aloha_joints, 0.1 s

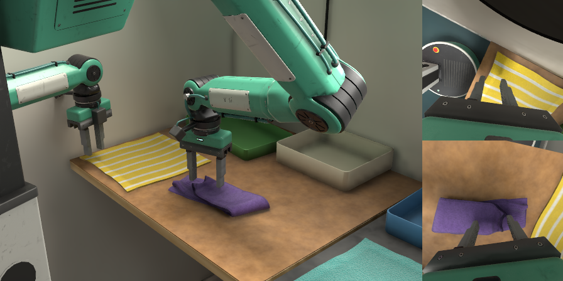R joints 35 22 -83 92 -141 78 -114, 411 -44 43, -1 0 -100, -11 99 0, 62. L joints -13 12 -4 106 11 -91 99, 374 292 49, 1 -1 -100, 100 4 1, 34. Torso joints 821. Base. Camera -484 -729 639, 73 55 -41, 59 -81 -2
[-0.227, 0.216, -0.065, 1.848, 0.199, -1.588, 1.728, 0.31, 0.614, 0.384, -1.447, 1.605, -2.463, 1.366, -1.988, 0.57, 0.821, 0.000, 0.000, 0.000]

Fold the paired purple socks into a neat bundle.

[-0.228, 0.216, -0.066, 1.847, 0.199, -1.586, 1.728, 0.31, 0.610, 0.325, -1.445, 1.586, -2.486, 1.396, -1.964, 0.46, 0.822, 0.000, 0.000, 0.000]
